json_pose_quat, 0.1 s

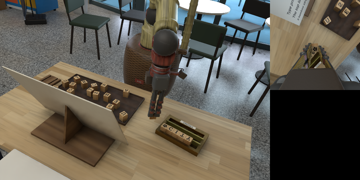R 646 240 123, -1 -1 -100, -87 -49 1, 25. Base. Camera 1265 405 668, -75 -30 -59, -42 90 7
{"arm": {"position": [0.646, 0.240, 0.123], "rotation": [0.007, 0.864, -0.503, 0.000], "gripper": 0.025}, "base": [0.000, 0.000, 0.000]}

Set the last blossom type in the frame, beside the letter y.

{"arm": {"position": [0.649, 0.305, 0.119], "rotation": [0.002, 0.794, -0.608, 0.001], "gripper": 0.000}}
